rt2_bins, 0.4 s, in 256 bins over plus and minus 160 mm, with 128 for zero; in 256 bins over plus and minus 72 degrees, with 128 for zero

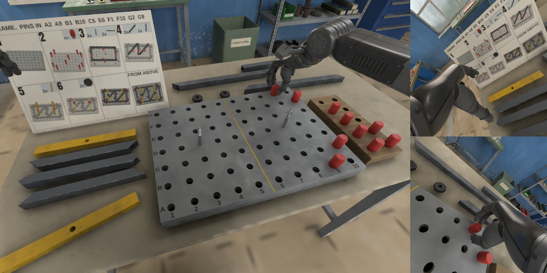R 695 -236 70, 1 1 -100, 96 27 1, 31, tips 15 24 124, 24 70 125, 6 70 125, -10 40 64, -22 40 57. L 459 389 232, 0 0 -100, -96 -29 0, 96, tips 15 12 123, 23 -106 124, 6 -106 125, -10 -41 66, -22 -39 60. Base. Head 0 41. Camera 142 1 440, 67 0 -74, 0 -100 0

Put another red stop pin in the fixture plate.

0 119 108 158 128 128 120 165 128 127 128 128 129 128 128 129 128 128 128 129 128 128 129 128 128 128 128 128 128 0 128 128 128 128 128 128 128 128 128 128 128 128 128 128 128 128 128 128 128 128
